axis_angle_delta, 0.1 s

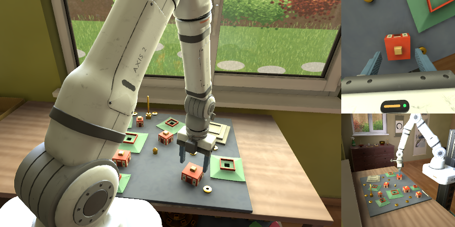R 398 -199 79, 0 0 -100, -42 -91 0, 72. Base. Camera -159 -167 600, 86 7 -51, 10 -99 2

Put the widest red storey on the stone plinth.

position: 0.1 0.0 -2.2
base: 0.0 0.0 0.0
